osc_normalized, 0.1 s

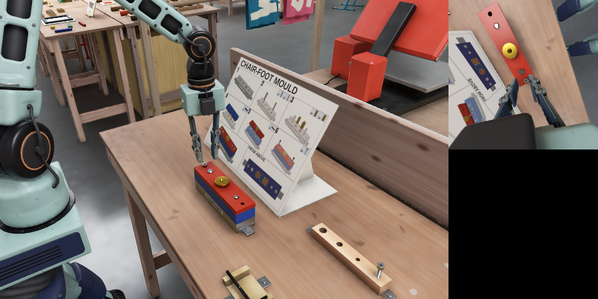R 437 17 1004, -1 -1 -100, -98 21 0, 29. Base. Camera 83 -696 1506, 42 74 -53, 86 -52 -4

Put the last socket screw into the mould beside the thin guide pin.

[0.030, -0.098, 0.041, -0.002, -0.003, 0.109, 0.58, 0.000, 0.000, 0.000]
